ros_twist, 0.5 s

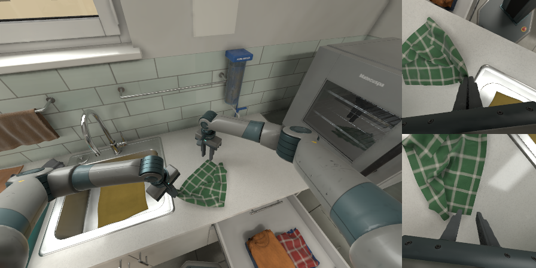R 660 -1 968, 0 0 -100, 55 83 0, 38. L 436 144 978, 12 -14 -98, -82 55 -18, 2. Base. Head 3 45. Camera 138 7 1668, 70 4 -71, 5 -100 0

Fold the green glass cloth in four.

right_twist: {linear: {x: 0.001, y: 0.001, z: 0.001}, angular: {x: 0.00, y: 0.00, z: 0.00}}
right_gripper: {position: 0.038}
left_twist: {linear: {x: 0.000, y: -0.003, z: 0.000}, angular: {x: 0.00, y: 0.00, z: 0.00}}
left_gripper: {position: 0.000}
cmd_vel: {linear: {x: 0.000, y: 0.000}, angular: {z: 0.000}}
head: {pan: 0.00, tilt: 0.00}
